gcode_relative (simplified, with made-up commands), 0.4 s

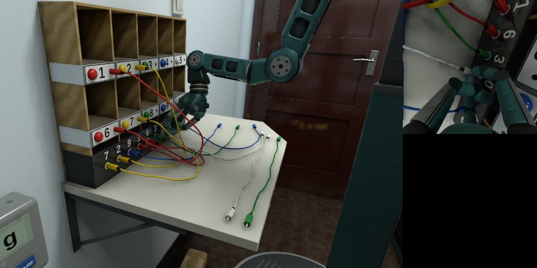R 451 174 45, 39 43 -82, 88 10 47, 19, tips 0 30 106, 11 6 151, -10 6 150. Base. Camera -150 751 353, 60 -72 -35, -76 -65 4

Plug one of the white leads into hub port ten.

G91 G1 X-18.6 Y-5.0 Z-0.3 A0.0 B0.0 C0.0 S18.4
